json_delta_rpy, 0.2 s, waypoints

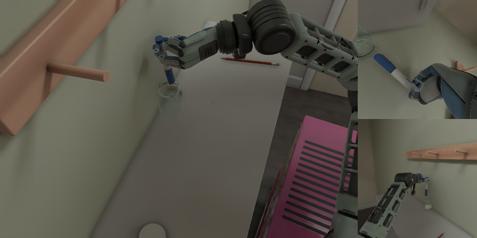R 139 -612 226, -8 -99 -9, 99 -6 -11, 12, tips 13 26 105, 20 51 105, 5 51 105, -8 34 48, -18 34 44. Camera 560 -339 648, -51 -30 -80, -44 89 -5

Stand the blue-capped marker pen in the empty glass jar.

{"arm": {"position": {"x": 0.1, "y": 0.1, "z": -0.1}, "rotation": {"roll": 0.1, "pitch": 0.0, "yaw": 0.0}, "grip": 0.01, "thumb": {"thumb_x": 1.0, "thumb_y": 12.7, "thumb_z": -3.9}, "index": {"index_x": -0.7, "index_y": -5.2, "index_z": -1.7}, "middle": {"middle_x": -0.3, "middle_y": -5.1, "middle_z": -2.0}, "ring": {"ring_x": 0.0, "ring_y": 0.1, "ring_z": -0.2}, "little": {"little_x": 0.0, "little_y": 1.0, "little_z": -1.0}}}
